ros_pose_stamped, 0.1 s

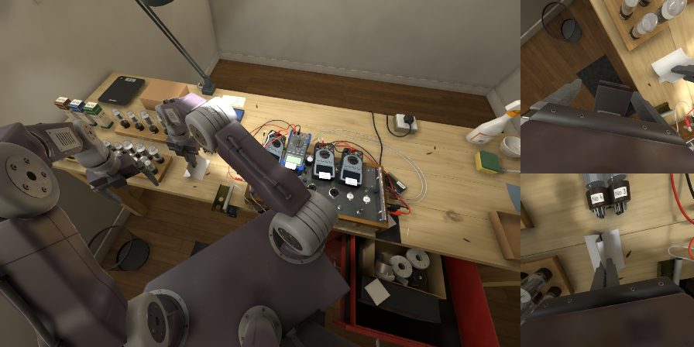R 531 -43 853, -5 5 -100, -69 -72 0, 2. L 458 154 947, 0 0 -100, 0 -100 0, 110. Camera -1 -34 1551, 43 -27 -86, -53 -85 0
right_pose: {position: {x: 0.5312, y: -0.0427, z: 0.8527}, orientation: {x: -0.927, y: 0.374, z: 0.031, w: 0.014}}
right_gripper: {position: 0.0018}
left_pose: {position: {x: 0.4580, y: 0.1543, z: 0.9473}, orientation: {x: 1.000, y: 0.000, z: -0.001, w: 0.000}}
left_gripper: {position: 0.1100}

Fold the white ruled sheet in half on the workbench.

right_pose: {position: {x: 0.5313, y: -0.0433, z: 0.8656}, orientation: {x: -0.927, y: 0.373, z: 0.027, w: 0.022}}
right_gripper: {position: 0.0043}
left_pose: {position: {x: 0.4581, y: 0.1543, z: 0.9472}, orientation: {x: 1.000, y: 0.000, z: -0.001, w: 0.000}}
